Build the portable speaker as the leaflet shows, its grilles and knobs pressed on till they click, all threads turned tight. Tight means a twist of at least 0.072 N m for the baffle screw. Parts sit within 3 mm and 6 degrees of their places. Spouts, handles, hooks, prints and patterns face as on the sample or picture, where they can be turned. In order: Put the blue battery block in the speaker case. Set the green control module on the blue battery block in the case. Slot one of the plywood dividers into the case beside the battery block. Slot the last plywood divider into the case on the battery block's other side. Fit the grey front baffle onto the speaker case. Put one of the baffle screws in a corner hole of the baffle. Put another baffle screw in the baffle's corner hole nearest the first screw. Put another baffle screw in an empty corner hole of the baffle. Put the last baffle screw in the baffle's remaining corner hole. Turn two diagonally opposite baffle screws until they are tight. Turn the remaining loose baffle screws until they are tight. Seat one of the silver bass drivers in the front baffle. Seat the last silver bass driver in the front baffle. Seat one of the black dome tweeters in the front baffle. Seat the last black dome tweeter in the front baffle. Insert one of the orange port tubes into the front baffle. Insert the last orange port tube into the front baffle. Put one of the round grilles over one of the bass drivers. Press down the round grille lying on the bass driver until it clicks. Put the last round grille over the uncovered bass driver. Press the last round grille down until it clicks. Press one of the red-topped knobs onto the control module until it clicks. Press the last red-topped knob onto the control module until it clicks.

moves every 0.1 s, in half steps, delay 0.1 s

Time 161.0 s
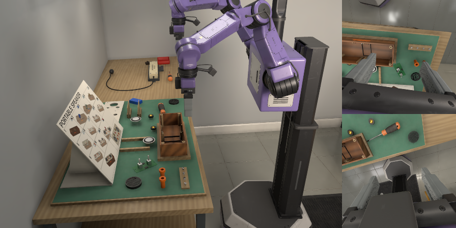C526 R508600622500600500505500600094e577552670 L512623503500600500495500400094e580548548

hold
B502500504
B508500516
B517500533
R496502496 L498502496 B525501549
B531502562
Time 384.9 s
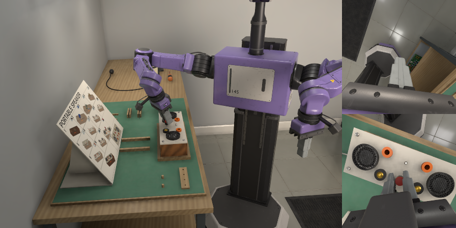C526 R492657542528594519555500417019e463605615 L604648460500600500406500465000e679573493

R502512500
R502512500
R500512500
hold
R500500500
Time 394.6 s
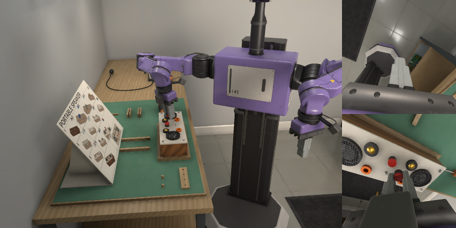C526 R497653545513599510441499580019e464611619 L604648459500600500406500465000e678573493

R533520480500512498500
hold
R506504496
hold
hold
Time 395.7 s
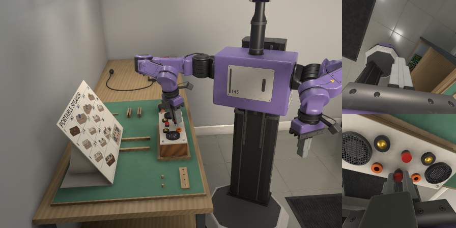C526 R502657543515598510445500583019e463612615 L604648460500600500406500465000e679573493

R500514502
R500500500
hold
R500500500
hold
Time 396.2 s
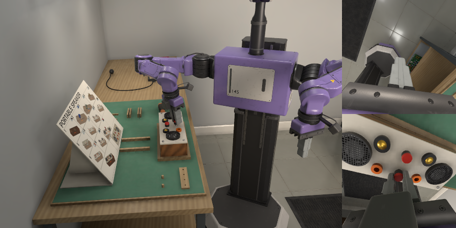C526 R502657543515598510445500583019e463612615 L604648460500600500406500465000e679573493

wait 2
R500496502
R500492502
hold
R500494500
hold
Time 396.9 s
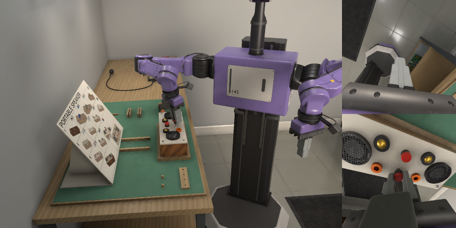C526 R502656543515598510445500583019e463612615 L604648460500600500406500465000e679573493

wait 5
R500500502
hold
hold
hold
hold
R500502500
R500506500
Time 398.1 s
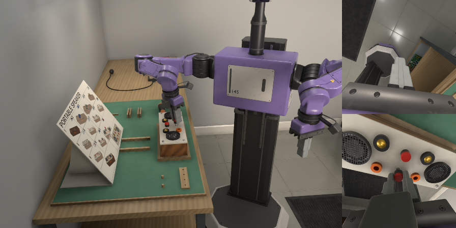C526 R502656543515598510445500583019e463612615 L604648460500600500406500465000e679573493

R500510500
R500512500
R500514500
R500514500
R500514500
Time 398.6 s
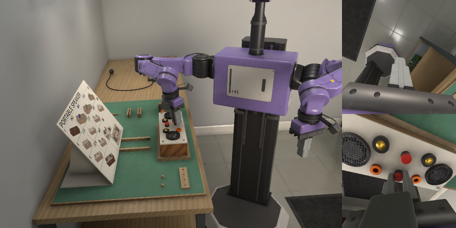C526 R502658543515598510445500583019e463612615 L604648460500600500406500465000e679573493

R500512500
R500510502
hold
R500500500
hold
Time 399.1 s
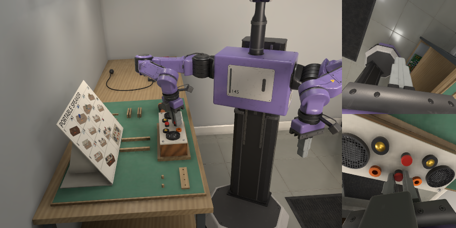C526 R502659543514599509445500583019e463612616 L604648460500600500406500465000e679573493

R500500500
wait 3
R500508500
R500516500
R500522502
R500528502
R500528502
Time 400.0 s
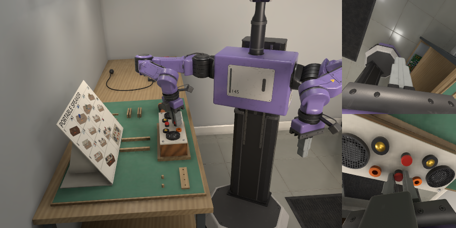C526 R502660543514599509445500583019e463612616 L605648460500600500406500465000e678573493

R500526500
R500512500
R500500500
R500496500
hold
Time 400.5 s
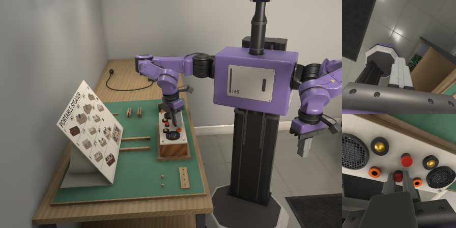C526 R502660543514599509445500583019e463612616 L604648460500600500406500465000e679573493

hold
hold
hold
hold
R500500500500500500510
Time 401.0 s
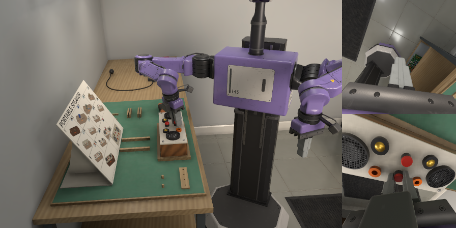C526 R502660543515598510445500583019e463612615 L604648460500600500406500465000e679573493

R500500500500500500508
hold
hold
R500496500
R500478500
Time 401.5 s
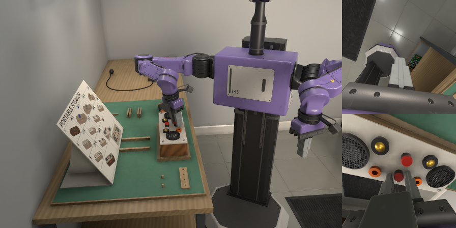C526 R502660543515598510445500583027e463612615 L604648460500600500406500465000e679573493

R499454492
R495434462498500504500
R490426425496500506500
R485434381493500511500e489482378
R483448347491500513540
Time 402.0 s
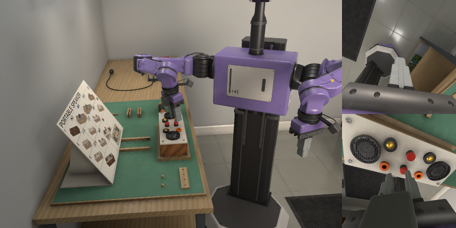C526 R500649534512599508445500583027e462609606 L604648460500600500406500465000e679573493

R481466325491500515540
R481480319489500515540e520490342
R479496329489500515527e529500355
R483510351489500513500
R486522387
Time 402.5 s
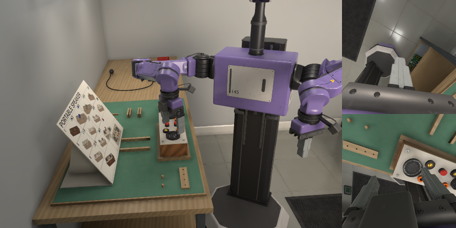C526 R497645502503600503445499583094e465607577 L604648459500600500406500465000e678573493

R490528425494500506500
R493524458
R497516480
hold
hold
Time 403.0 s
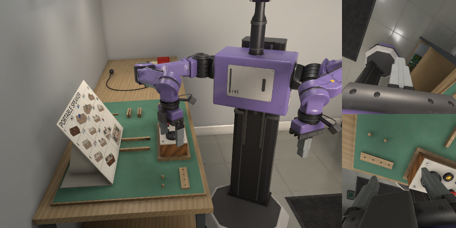C526 R496648492501600501445500583094e468609569 L604648460500600500406500465000e678573493

hold
hold
L500500500500500500540
L500500500500500500540
L500500500500500500540
L500500500500500500540
